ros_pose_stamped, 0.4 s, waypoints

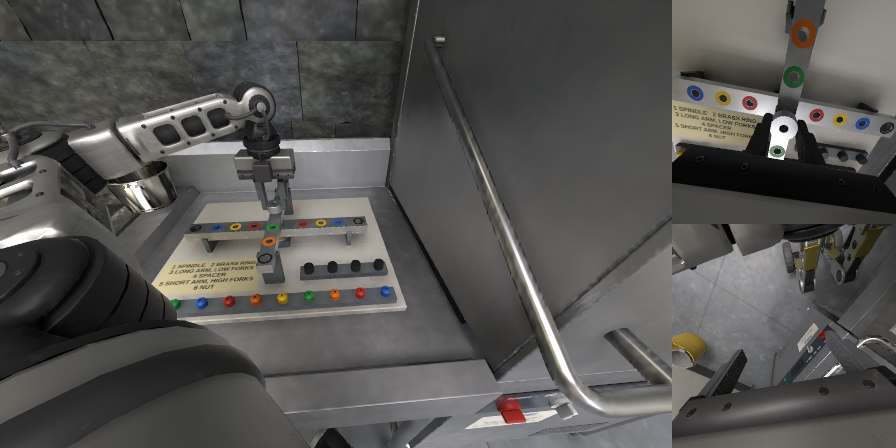R 210 -280 297, 0 0 -100, 0 100 0, 110. L 350 447 135, 0 0 -100, 67 -74 0, 33. Base. Head 40 38. Camera 106 55 418, 60 51 -62, 64 -77 0
right_pose: {position: {x: 0.2099, y: -0.2802, z: 0.2972}, orientation: {x: 0.000, y: 1.000, z: 0.000, w: 0.000}}
right_gripper: {position: 0.1100}
left_pose: {position: {x: 0.3499, y: 0.4473, z: 0.1346}, orientation: {x: 0.933, y: 0.361, z: -0.001, w: 0.001}}
left_gripper: {position: 0.0326}
base: {forward: 0.0000, left: 0.0000, turn_left: 0.000}
head: {pan: 0.699, tilt: 0.665}

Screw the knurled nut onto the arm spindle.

right_pose: {position: {x: 0.2100, y: -0.2801, z: 0.2973}, orientation: {x: 0.000, y: 1.000, z: 0.000, w: 0.000}}
left_pose: {position: {x: 0.3500, y: 0.4468, z: 0.1335}, orientation: {x: 0.999, y: -0.047, z: -0.001, w: 0.000}}
left_gripper: {position: 0.0226}
base: {forward: 0.0000, left: 0.0001, turn_left: 0.000}
head: {pan: 0.697, tilt: 0.664}
